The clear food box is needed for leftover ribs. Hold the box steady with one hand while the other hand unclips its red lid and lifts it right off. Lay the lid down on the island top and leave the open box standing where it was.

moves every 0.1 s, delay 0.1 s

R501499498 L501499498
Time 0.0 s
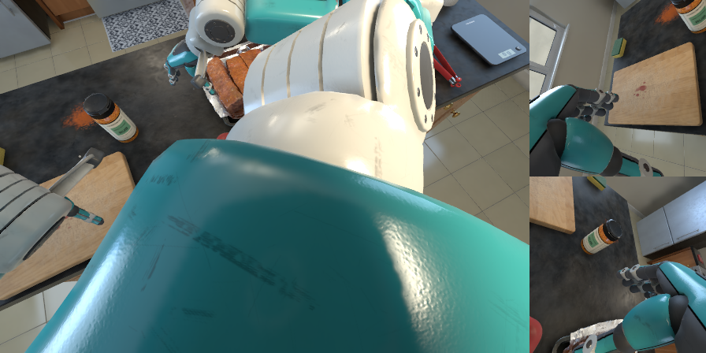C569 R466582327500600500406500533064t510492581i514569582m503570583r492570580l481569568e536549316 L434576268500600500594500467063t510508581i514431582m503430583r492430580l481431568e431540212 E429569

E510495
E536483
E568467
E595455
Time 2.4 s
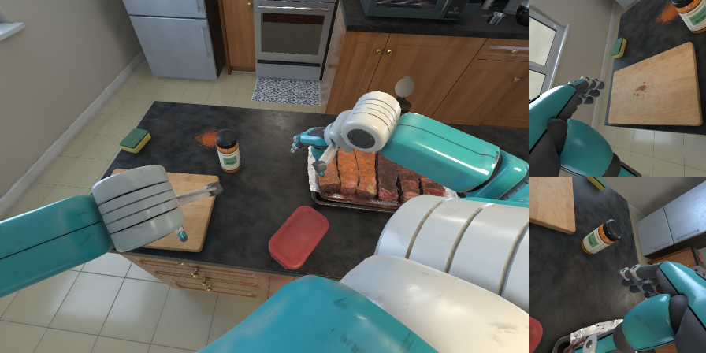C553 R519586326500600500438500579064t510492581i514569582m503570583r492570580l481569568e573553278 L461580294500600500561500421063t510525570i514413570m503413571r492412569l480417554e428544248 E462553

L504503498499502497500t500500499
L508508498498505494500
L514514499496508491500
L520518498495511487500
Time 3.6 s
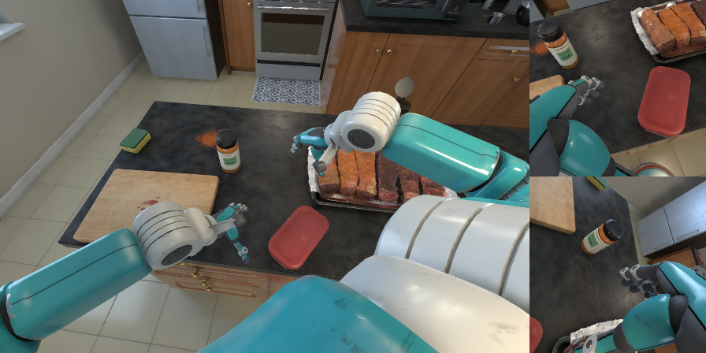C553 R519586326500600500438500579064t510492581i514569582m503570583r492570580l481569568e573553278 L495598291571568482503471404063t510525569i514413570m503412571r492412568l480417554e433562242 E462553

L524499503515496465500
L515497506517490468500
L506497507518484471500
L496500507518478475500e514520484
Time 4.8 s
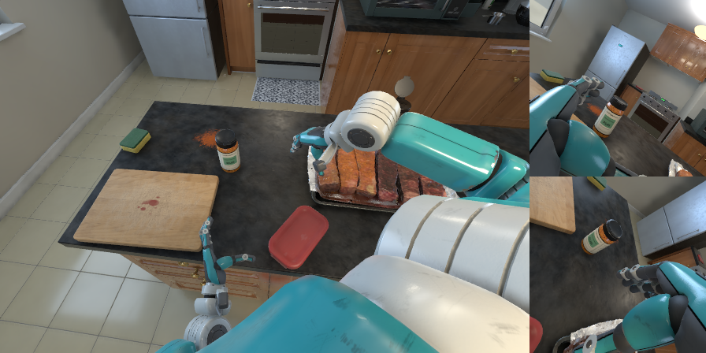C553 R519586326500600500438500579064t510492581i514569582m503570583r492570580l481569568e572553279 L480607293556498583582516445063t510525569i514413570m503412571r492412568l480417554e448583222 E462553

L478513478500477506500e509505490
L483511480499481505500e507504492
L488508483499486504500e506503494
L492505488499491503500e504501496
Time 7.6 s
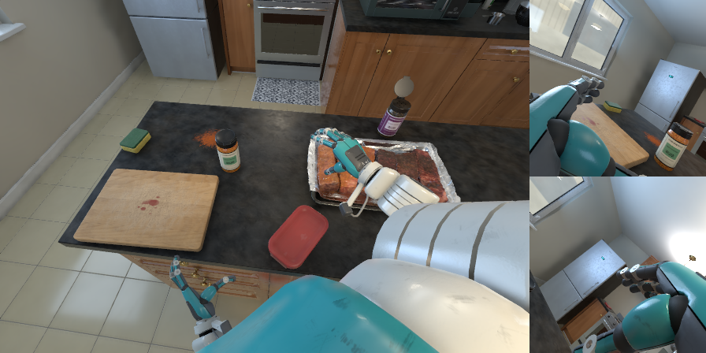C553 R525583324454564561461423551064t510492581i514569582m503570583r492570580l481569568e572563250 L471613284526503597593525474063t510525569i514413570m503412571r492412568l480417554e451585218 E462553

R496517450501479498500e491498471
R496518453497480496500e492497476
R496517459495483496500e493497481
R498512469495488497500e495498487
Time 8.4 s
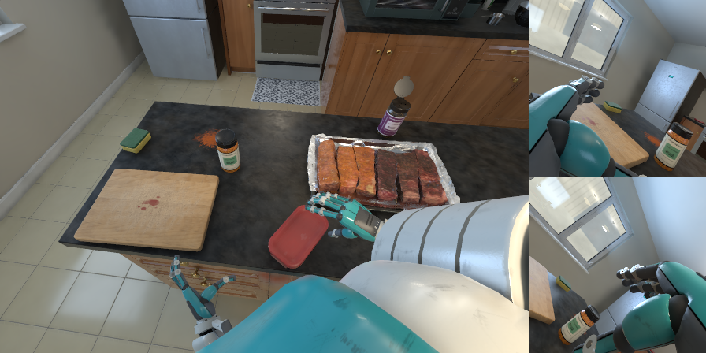C553 R523593297438570537441428536064t510492581i514569582m503570583r492570580l481569568e566561233 L471613284526503597593525474063t510525569i514413570m503412571r492412568l480417554e452585218 E462553

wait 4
R499499498
hold
hold
hold
R499500499 L499501499
R499505499e503503502 L500505499e504507493
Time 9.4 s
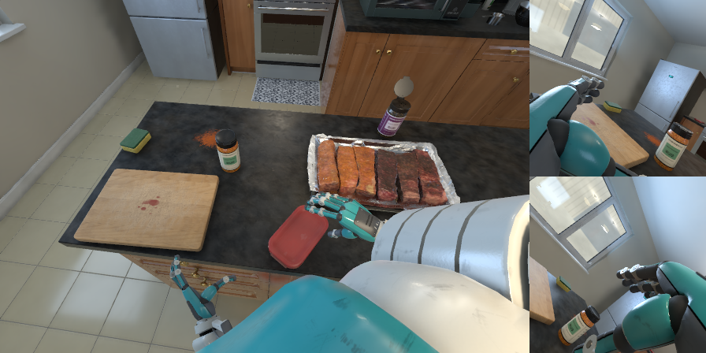C553 R523593297438569537441428536064t510492581i514569582m503570583r492570580l481569568e566561233 L471613284526503597593525474063t510525569i514413570m503412571r492412568l480417554e452585218 E462553

R500511499e506507504 L500511499e507516487
R500517498e506513504 L499518498e508522486
R500523498e504517504 L499523498e510524490
R499528499e503521505 L500528499e512524494
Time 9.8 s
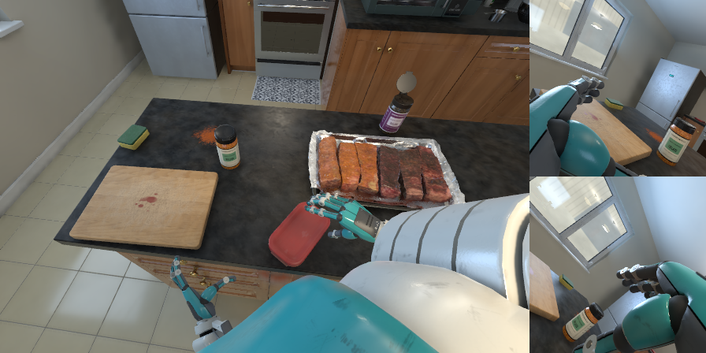C553 R523593296438569537441428536064t510492581i514569582m503570583r492570580l481569568e568558234 L471613284526503597593525474063t510525569i514413570m503412571r492412568l480417554e454585214 E462553

R499525499e503520504 L500526499500500499500e509524495
R500523499e502520503 L500523499e506523495
R500521499e502519502 L499521499e505522496
R499521499e502519503 L499521499e505522496
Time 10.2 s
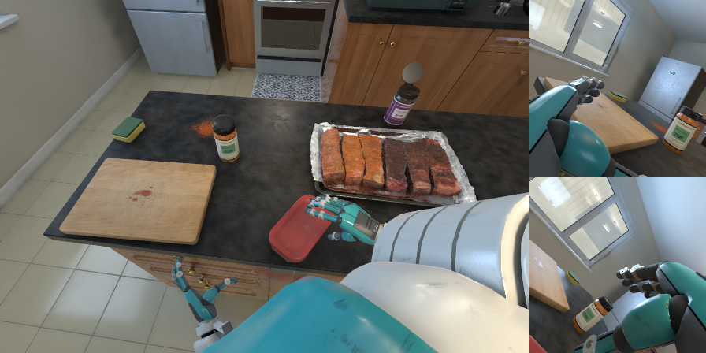C553 R523595296438569537441428536064t510492581i514569582m503570583r492570580l481569568e569558235 L471615283526503597594524474063t510525569i514413570m503412571r492412568l480417554e458586212 E462553

R499520499e502519502 L499521499e504522496
R499520499e501519501 L500521499e504522496
R499521499e501520501 L499521499e504522497
R499521499e500520501 L499521499e504522496
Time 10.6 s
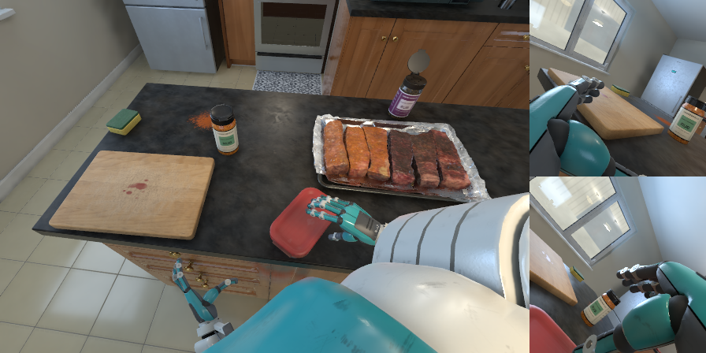C553 R524595296438569537441428536064t510492581i514569582m503570583r492570580l481569568e570557236 L471614283526503597594524474063t510525569i514413570m503412571r492412568l480417554e461586210 E462553

R500521499e500521500 L499521499e505522496
R500520498e499521500 L500521499e505522496
R499519498e500520500 L500519499e505522495
R499515499e501517500 L499515499e505521492
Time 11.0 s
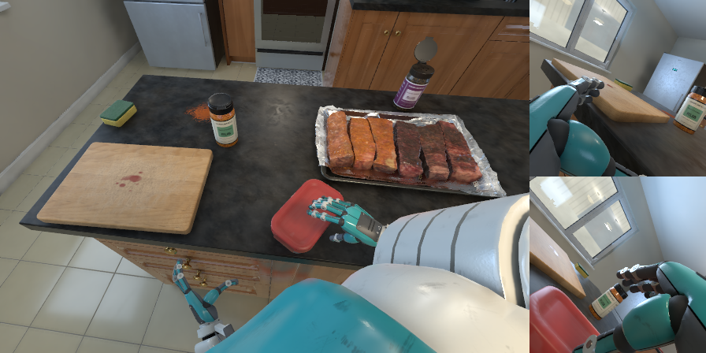C553 R524595295438569537441428536064t510492581i514569582m503570583r492570580l481569568e570556235 L472614283526503597594524474063t510525569i514413570m503412571r492412568l480417554e463586208 E462553

R499508499e501511500 L499508499e505514493
Re500504500 Le504505496
R500500499
hold
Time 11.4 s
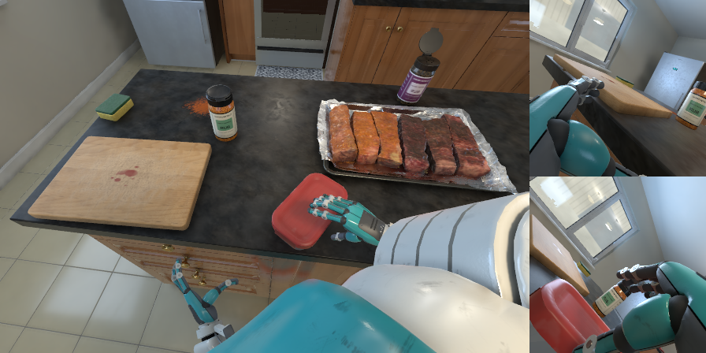C553 R524593295438569537441428536064t510492581i514569582m503570583r492570580l481569568e571556235 L472612282526503597594524474063t510525569i514413570m503412571r492412568l480417554e465587205 E462553

hold
hold
R499502499t500510501i500490501m500489500r500489500l500492504
R499505499t500512501i500488501m500488500r500488500l500491504e496506499
R500509499500499500500t500512500i500488500m500488500r500489500l500490504e493510498
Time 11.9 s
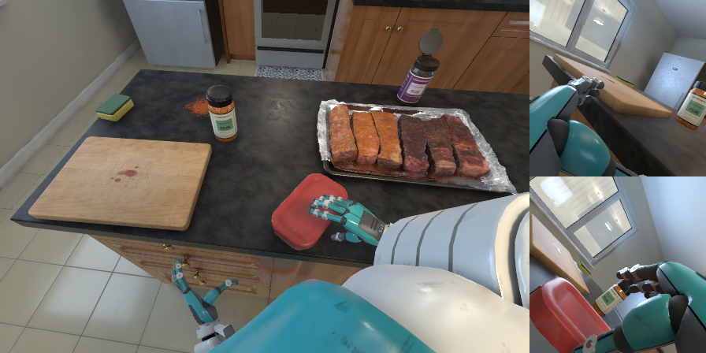C553 R524593295438569537441428536064t510494582i514567583m503568583r492568580l481567568e571556235 L472612282526503597594524474063t510525569i514413570m503412571r492412568l480417554e466587205 E462553

R501513499t500505500i500499500m500501500r500496500l500496501e494511501
R501516499t501522496i500490499m500495499r500497500l500497501e495510502
R501516499t500511499i500495499m500496499e495510502
R501514499t502525493i500485498m500490499
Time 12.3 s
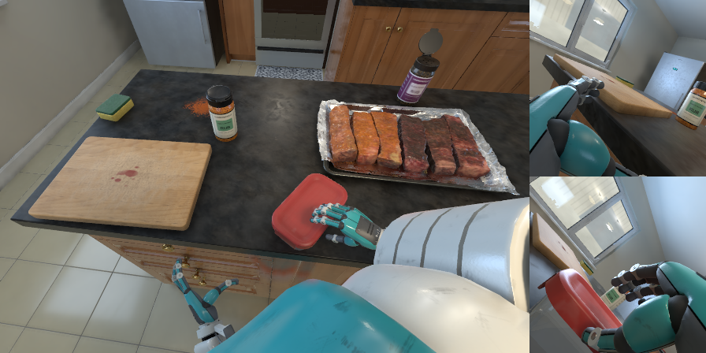C553 R525598295438569536440428535040t510508582i514557583m503559583r492557580l481558572e568561235 L472612282526503597594524474063t510525569i514413570m503412571r492412568l480417554e466587206 E462553

R501512499t500489501i500504500m500499500r500499500
R500510499500500499500
R499507499t499482503
R499505499t499492500i500503500
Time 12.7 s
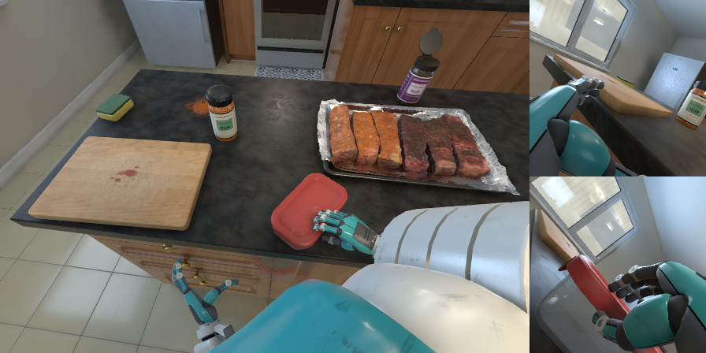C553 R525604295438570536440428535029t511514582i514552583m503553582r492556580l481557573e567564236 L472612282526503597594524474063t510525569i514413570m503412571r492412568l480417554e465587205 E462553

R500503499
hold
Rm500500501
hold
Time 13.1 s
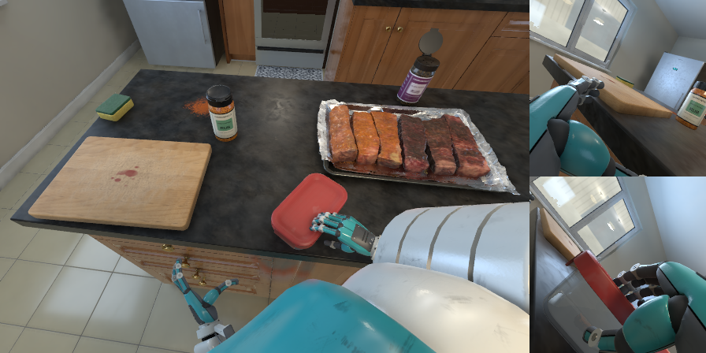C553 R525605295438570536440428535040t510506582i514556583m503556583r492556580l481557573e566564237 L472612282526503597594524474063t510525569i514413570m503412571r492412568l480417554e465587206 E462553

Ri500499500
R499500499
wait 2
Rm500499500
R499501500
hold
Ri500498500
hold
Rm500498500
R499500499t500506500i500499500m500499500r500495500l500497500
Ri500500501m500499500
Rt500506500i500500501m501500500r500495500l500497499
Rt500504500i500499500m500501500r500500499l500497499
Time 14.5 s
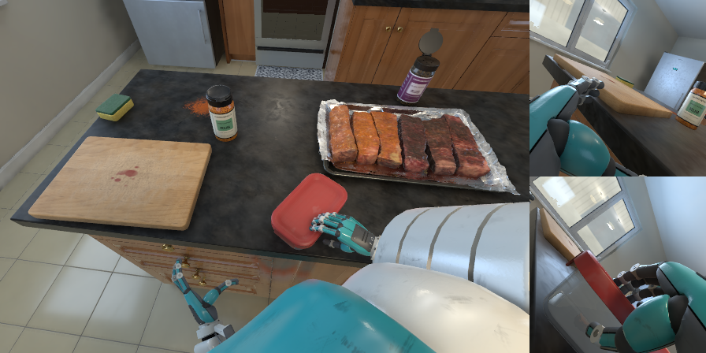C553 R525605295438570536440428535036t510511582i514556583m503556583r492553580l481554573e566564237 L472612282526503597594524474063t510525569i514413570m503412571r492412568l480417554e465587206 E462553

Rt500504500i500502499m500501500r500501500l500497500
Ri500503499m499500500l500494500
R499499500t500503500l500494500
Rt500503500l501500500
hold
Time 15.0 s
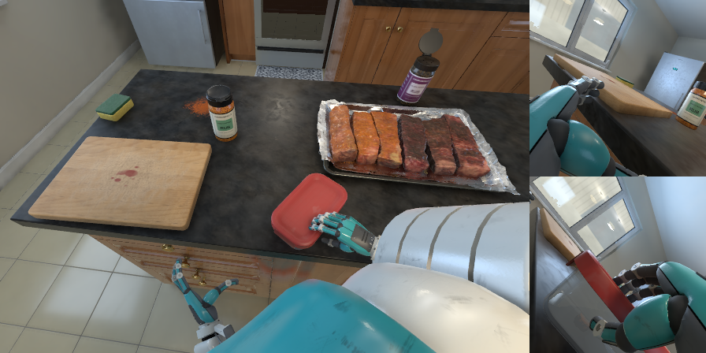C553 R525605295438570536440428535033t510515582i514559582m502557583r492554580l481549572e566564237 L472612282526503597594524474063t510525569i514413570m503412571r492412568l480417554e466587206 E462553

Rt500500501m501500500l500502500
Rt501508498i500492500m501497500r500498500l500502500
Rt503523491i500484499m501492499r500496499l500501500
Rt503527487i500482498m500490498r500496499l500499500
Rt501513494i500490499m500493499l500499500
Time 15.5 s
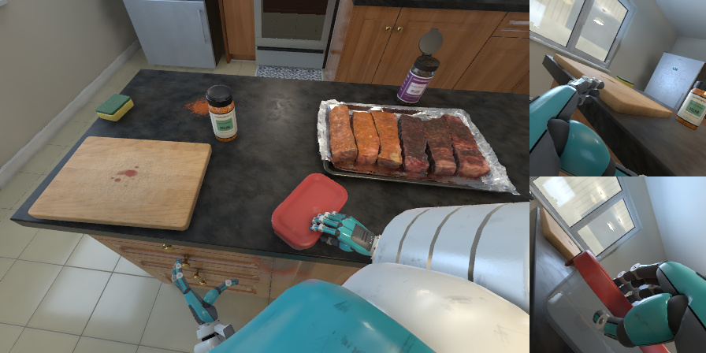C553 R525605295438570536440428535018t511526580i514553583m503555583r492552580l482552572e566564237 L472612282526503597594524474063t510525569i514413570m503412571r492412568l480417554e466587205 E462553

R498500499500499500500t501511495i499489498m500491498r500497500
R495501499t499501500i499492499m500493499
R489501499500497500500t498496502i500495500m500495500r500499500
R482501500500495500500
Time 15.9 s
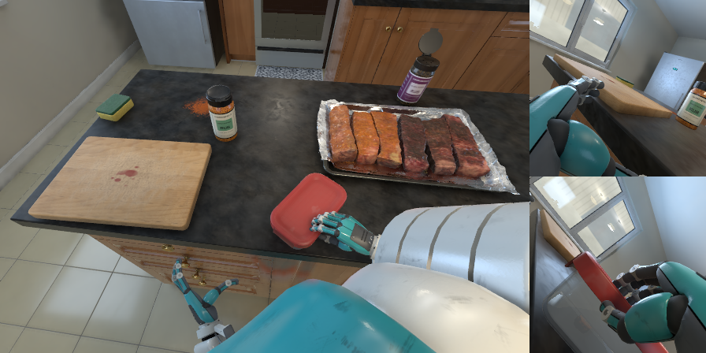C553 R524605295438569536440428535015t511528579i513552583m502554582r492551580l482551572e566565237 L472612282526503597594524474063t510525569i514413570m503412571r492412568l480417554e465587206 E462553

R476501500500494499500
R473501500500493499500t500501500i500496500m500497500
R471501500500492499500i500497500m500498500
R470502501500491499500
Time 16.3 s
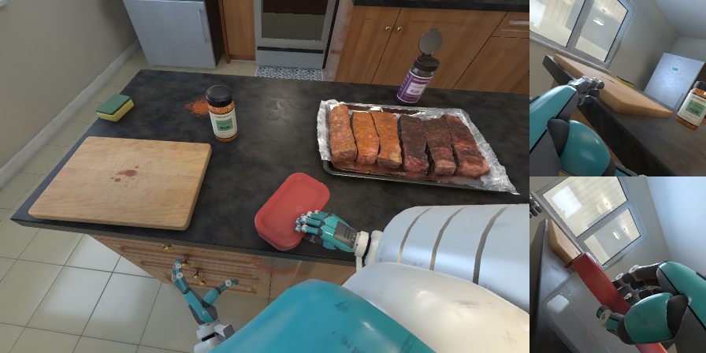C553 R516605295435569531437428529018t510525581i514552583m502553583r492551580l482551572e566566241 L472612282526503597594524474063t510525569i514413570m503412571r492412568l480417554e465587206 E462553

R469502501500491500500
R469501500500492500500i500496499
R470501500500492499500
R470501500500491499500m501497500
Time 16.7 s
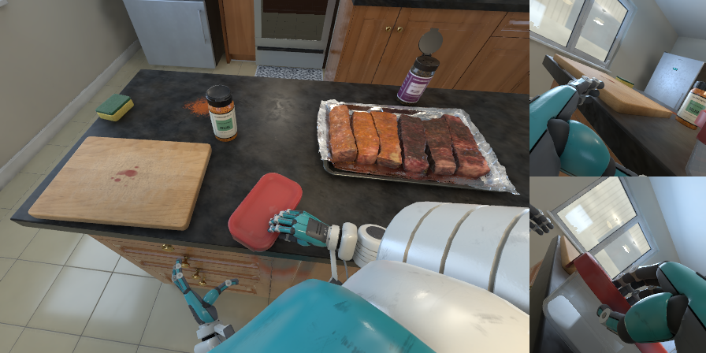C553 R504605295431569523434428521018t511525580i514553583m502554583r492551580l482551572e566570248 L472612282526503597594524474063t510525569i514413570m503412571r492412568l480417554e465587206 E462553

R471501500500492500500
R474501500499493500500
R480501500499494499500
R486501499500496499500
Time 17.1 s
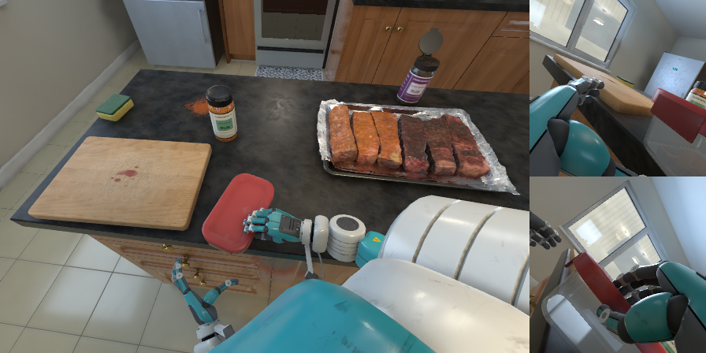C553 R492605296429569515432428514018t511525580i514553582m503554583r492551580l482551572e563573257 L472612282526503597594524474063t510525569i514413570m503412571r492412568l480417554e465587205 E462553

R492501499
Rt499501499
hold
Rt499503499i500496500m500496500
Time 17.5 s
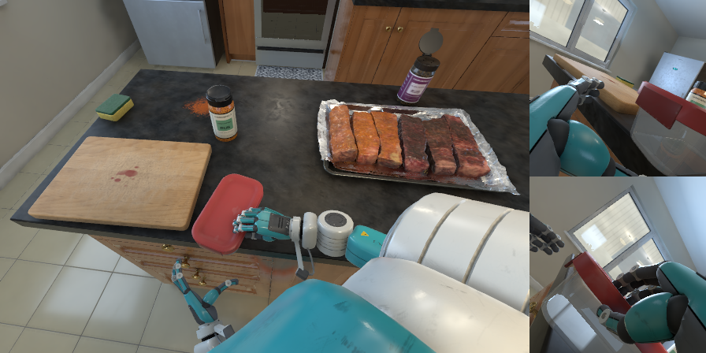C553 R489605296429569512432428512018t510525580i514552583m503553583r492551580l482551572e562574260 L472612282526503597594524474063t510525569i514413570m503412571r492412568l480417554e465587205 E462553

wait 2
Le495500502
Le490500505
Le488499507
R498501499500499500500t500502499 L500500500e489499507
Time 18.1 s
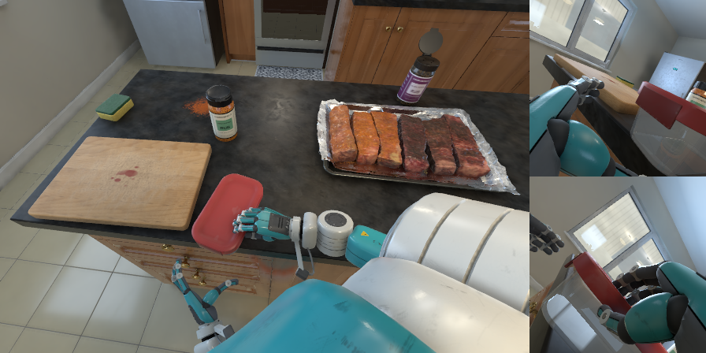C553 R489605296429569512432428512018t510525580i514552583m503553583r492551580l482551572e562574260 L472612282526503597594524474063t510525569i514413570m503412571r492412568l480417554e463587206 E462553

R498500499500499502500 L500500503500501500500
R499499499501500503500 L501500507500502500500
L503500513500504500500
Rt500505499i500496500 L505500517500505500500
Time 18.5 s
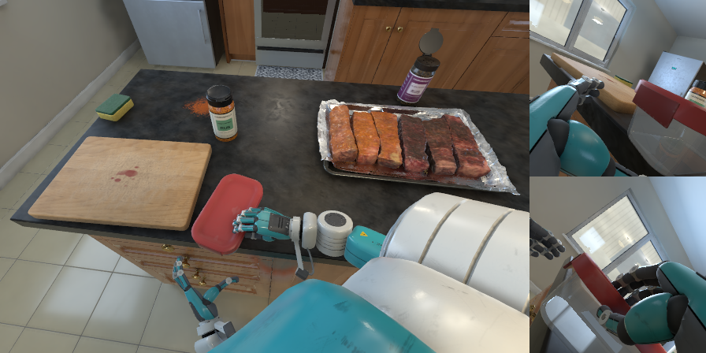C553 R488605296427567512433426511018t511524580i514552583m503552583r492550580l482551572e562575259 L472613284527503596593524473063t510525569i514413570m503412571r492412568l480417554e461587209 E462553

Rt500507498r500499500 L506501519
Rt500508497i500495499m500497499 L506501519500502500500
Rt500509497i500493499m500496499 L507500517
Rt501510496i500492498m500495499r500498500 L507500513
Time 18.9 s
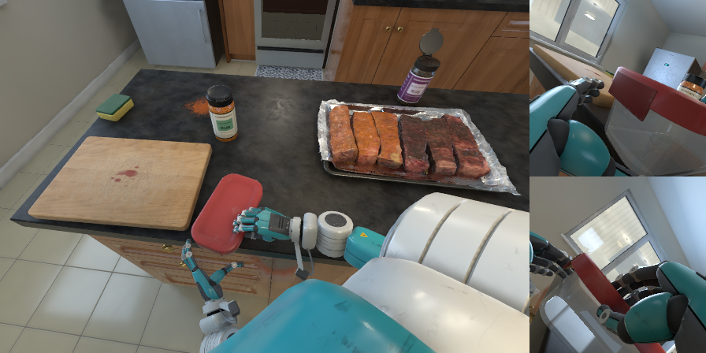C553 R489605296427567513434426511017t511525580i514552583m503552583r492550580l482551572e562575259 L475613292532503595592524468063t510525569i514413570m503412571r492412568l480417554e463587217 E462553

Rt501511496i500491499 L506500509
Rt501512495i500491498 L505500506
Rt501513494i500490498m500494499r500498500l500499500 L504500503e501498509
Rt501514493i500489497m500493498 L503500501e499498507
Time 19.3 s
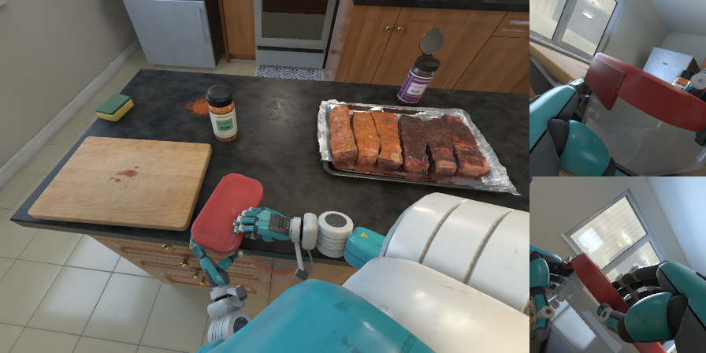C553 R489605296427567513434426511015t511526580i514551583m503552583r492549580l482551572e562575259 L478613297532503595592524468063t510525569i514412570m503412571r492412568l480417554e466586223 E462553

Rt501515492r500498500
Rt501516492i500488497m500492498r500497500l500499500
Rt501517491i500487497
hold
Rt502519490i500485497m500491498r500496499l500499500 Lt500499501i500502502m500502502r500503502l501502503
Rt502520489 L499499499t500494507i500512509m500512509r500512509l502510510
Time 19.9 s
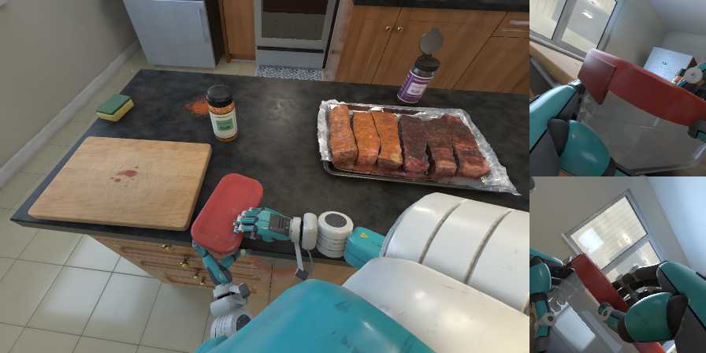C553 R489605296427567513434426511014t511527580i514551582m503551583r491549580l482549572e562575259 L478613297532504595592524468063t510525569i514413570m503412571r492412568l480417554e466586224 E462553

Rt502521488i500484496m500490498r501495499l500499500 L498499500500500501500t500489509
Rt502522486i500482495m500489497l500499500 Li500499499m500512508r500512508l501510509
L500499499t500492504m500506503r500513505l500510507
Rt502524485i500481494m501489497l500498500 Lm500499498r500512503l500509506
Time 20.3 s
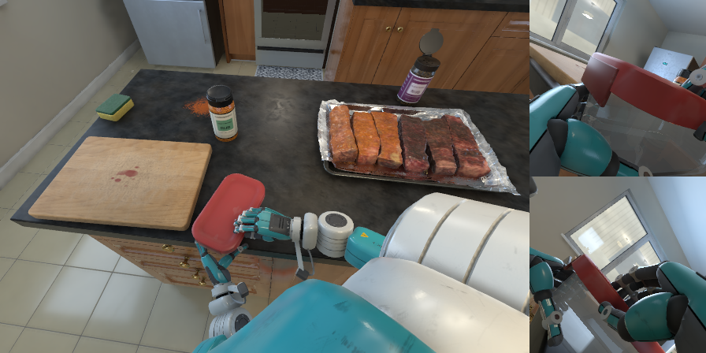C553 R489605296427567513434426511013t511528580i514550583m502551583r492548580l482548572e562575259 L478613298532504595591525468063t510514578i513415573m502422579r492426578l482428565e465586224 E462553

Rt502524484i499480494 Lt500495502r500501500l499506504
Rt503525482i499479493m501488496r500495499 Lt500494503
Rt503526482l500498500 Lt500494503r501499500l498503502
Rt503526481i501478492m500487496 Lt500495502m500499500
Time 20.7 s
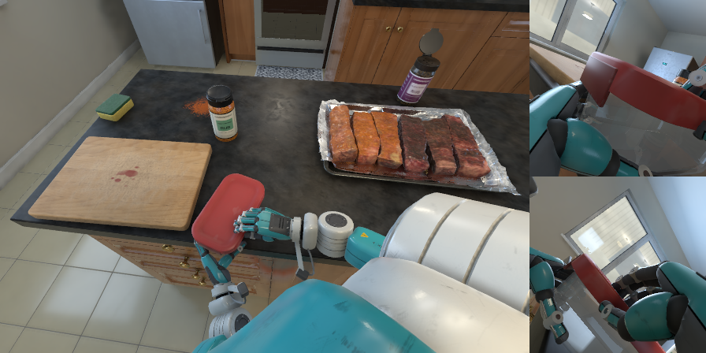C553 R489605296427567513434426511012t512529579i513550583m503551582r492548580l482546572e562575259 L478613298532504595591525468063t510509581i513413571m502421577r491425578l483432568e465586224 E462553

Lt500490502i501504503m500503501r500498499l498493495
Rt503527479i500477491r500494498l500498500 Lt501475502i501511506m500507502r500499499
Lt502460498i500516508m500511503
Rt503528477i497476490l500499500 Lt502463497i500515507m500512503r500504501l499499499
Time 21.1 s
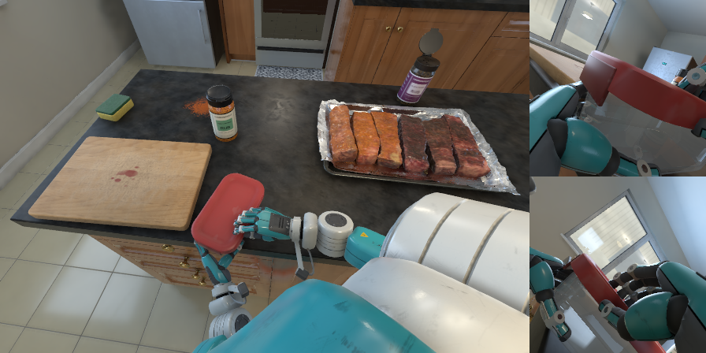C553 R489604296427567513434426511011t512529580i517550583m503550582r492547580l482545572e562575259 L478613298532504595591525468063t510503582i513416572m502420577r492422576l483427565e465586224 E462553

Ri496476491l500501500 Li500514506r500507502l499502501
Lr500508503l499503502
Lt501466496m501513502r501508503l499501501
Rm501487497l500498500 Li500513506
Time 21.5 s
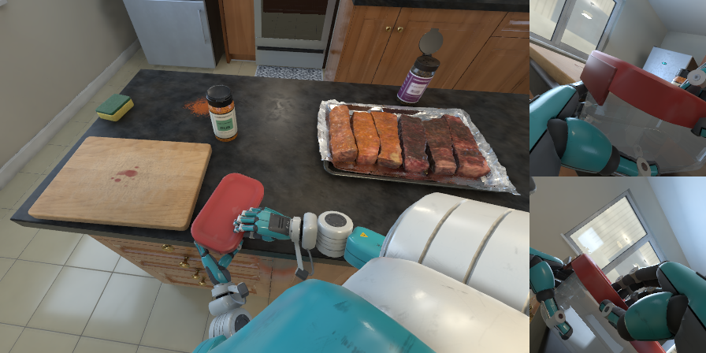C553 R489604296427567513434426511011t512529579i512550583m502550582r491547580l482546572e562575259 L478613298532504595591525468063t510502582i513417573m502421577r491424577l483430566e465586224 E462553

Lr501505502l498499499
hold
Rt502528478i501476491l500501500
hold
Lt500466496i500512505l498500500
Rl500499500
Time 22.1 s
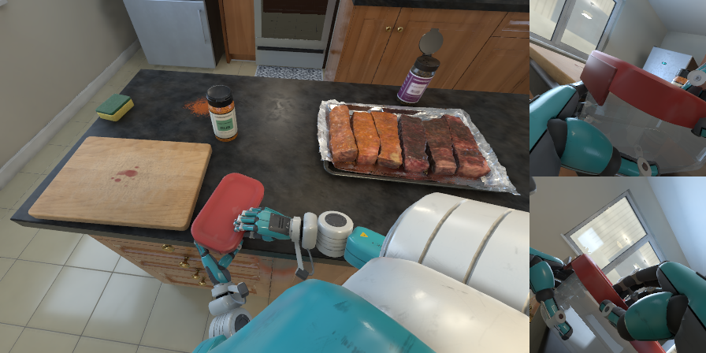C553 R489604296427567513434426511011t511529580i510550582m502550582r491547580l482546572e562575259 L478613298532504595591525468063t510502582i512417573m502421577r491423577l483430567e465586224 E462553

hold
R499501499500500498500
R499500499500500497500 L500500499t500466496i501511505
R499500498499500496500
R499499498499500496500 L500501499
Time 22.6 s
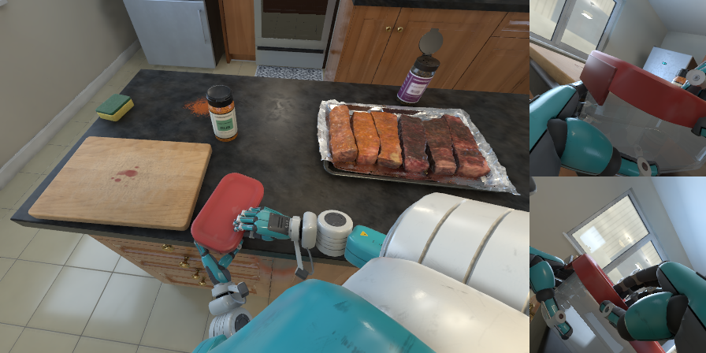C553 R488604296429569513431428511011t511529580i510549582m502550582r491547580l482545572e563574260 L478613298532504595591525468063t510501582i513416572m502421577r491423577l483430567e465586224 E462553

R499497499499500495500
R499495498499500495500 Lt498467496i500510505m501513503r501506502l497501500
R499494498499500495500
R500494498499499495500t503530476m501489498r501496499l500501500
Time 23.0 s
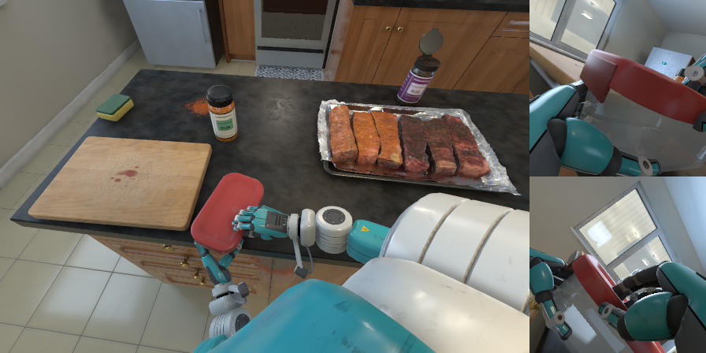C553 R488603296434574512427433512011t511527581i510548582m502549582r491546579l482545572e565571265 L478614298532504595591525468063t512501582i513416572m502421577r492424577l484430567e466586224 E462553

R500493499499499496500 Lt495467496i501510505r502506502
R500494499499500496500
R500495499499501496500 Lt496467496r502508503l496501500
R500495499500500497500
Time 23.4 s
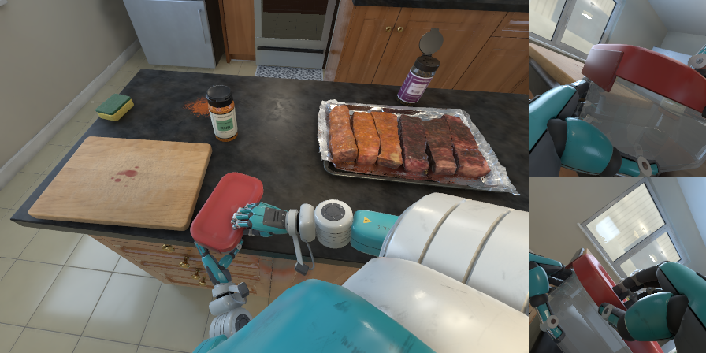C553 R488601296438578511423437513011t511527580i510548582m502549582r492546580l482546572e567567269 L478614298532504595591525468063t510501582i513416572m502420577r492423577l484430567e466586224 E462553

Rt502530475i503478491l500499500
Li500509505r501507502
hold
hold
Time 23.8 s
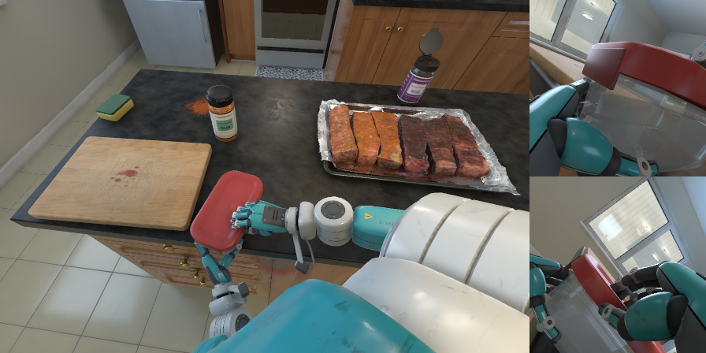C553 R488600296440579511422439513011t510528580i513548583m503549582r492546580l482545572e568565272 L478614298532504595591525468063t510501582i514416572m503420577r492423577l484430567e466586224 E462553

R499499498500500501500i500479491l500501500 Li500509505r501509503l496502501
R498498499501500503500
R497495499501499506500
R496493499501499508500e494513484
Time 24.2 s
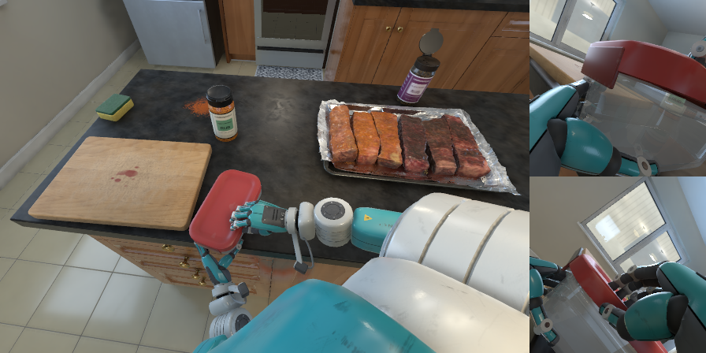C553 R488600296437577511424436512011t510528580i516549583m503549583r492547580l482546572e568566271 L478614298532504595591525468063t510501582i513416572m503420577r492423576l484431567e465586224 E462553

R496489499502500508500i498479492m499489497l500499500e494511485 Lt496468496i500508504m501514503
R497486500502500507500t505529476i497484494r500493498l500496499
R498481501
R499478500500500502500
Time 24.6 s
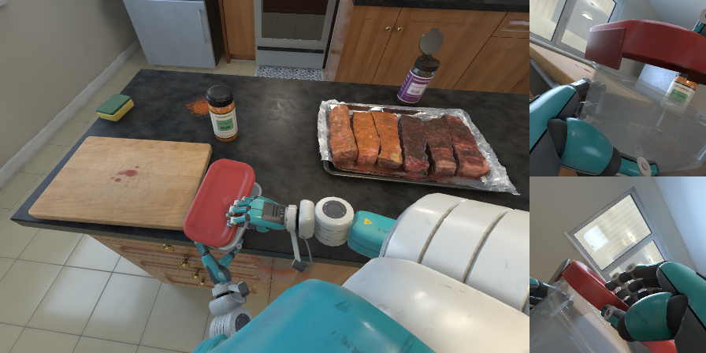C553 R486595296429570512431428511010t508528580i517546582m502549583r491549580l482547572e566570266 L478613298532504595591525468063t510501582i513416572m503420577r492423577l484431567e466586224 E462553

R499482499t507530476i498483495
R499488498
R500494498 Lt495468496i500507504r501510503l496502501
hold
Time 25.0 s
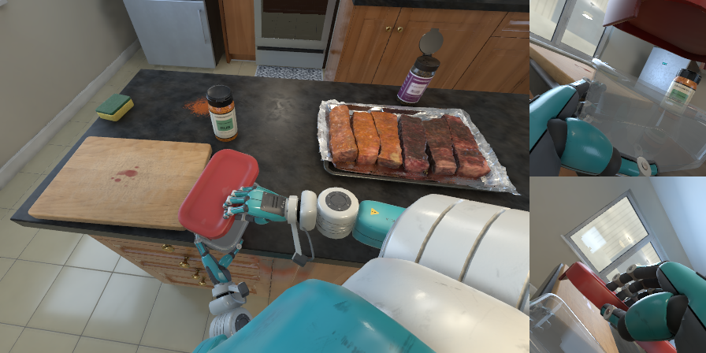C553 R486588296429569512432428511010t509528580i516547582m502548583r491547580l482545572e569566269 L478613298532504595591525468063t510501582i513416572m503420577r492423577l484431567e466586224 E462553

Rt506530475i497482493m501490496l499499500
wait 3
R500499499
hold
R501499499 Lr501511504
Rt508530475i498481493
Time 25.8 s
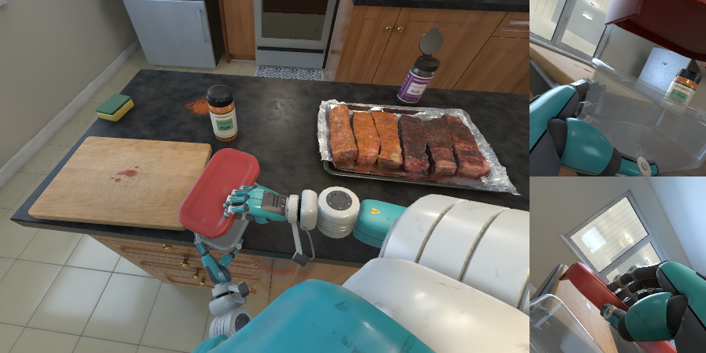C553 R486588297429569512432428511010t509528580i515547582m502548583r491547580l482546572e569566269 L478613298532504595591525468063t510501582i513416572m503420577r492423577l484431567e466586224 E462553

R500499498
Lr501508503l497502501
hold
R501499501500501500500
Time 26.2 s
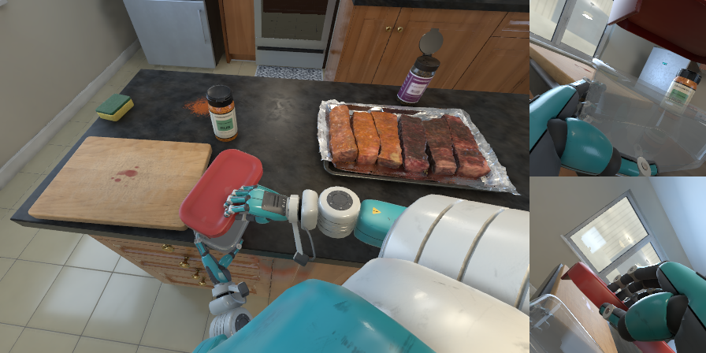C553 R486588296429569512432428511010t510528580i515548582m502548583r491546580l482545572e569566269 L478613298532504595591525468063t510501582i513416572m503420577r492423577l484431567e466586224 E462553

R502499505500502500500
R505500512499504499500
R508500521498506499500
R511500530497508499500 Lt496469497i500506504r501510503l496502501
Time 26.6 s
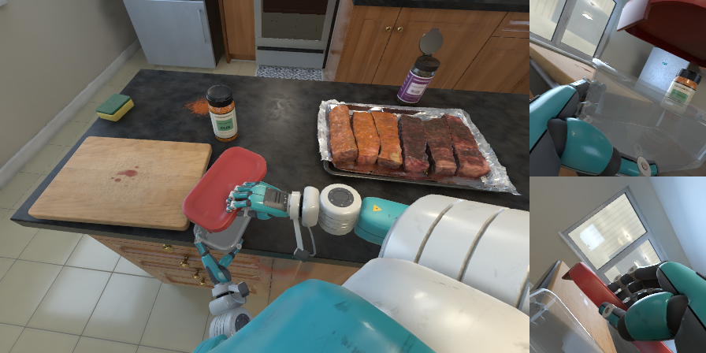C553 R487588299429570514432428514010t511528580i515548582m502548583r491546580l482545572e569565270 L478613298532504595591525468063t510501582i513416572m503420577r492423577l484431567e466586224 E462553

R513500536496509499500
R515501539496510499500
R515502539496511498500
R515503539496511498500
